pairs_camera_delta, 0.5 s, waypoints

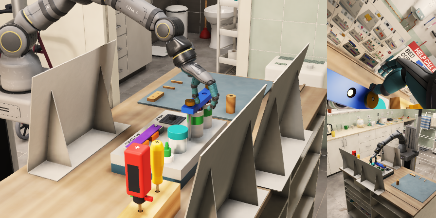R 107 -16 1333, 1 92 39, 75 25 -61, 37, tips 18 17 104, 20 67 106, 5 66 106. Base. Camera 689, -1 -92 -39

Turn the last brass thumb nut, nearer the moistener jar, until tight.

position x=-24 y=+2 z=-2 rotation rx=-0.1 ry=-0.2 rz=+0.0 grip=+4 thumb thumb_x=-10 thumb_y=-4 thumb_z=+0 index index_x=+0 index_y=+0 index_z=+0 middle middle_x=+0 middle_y=+0 middle_z=+0 | base forward=+0 left=+0 turn_left=+0.0
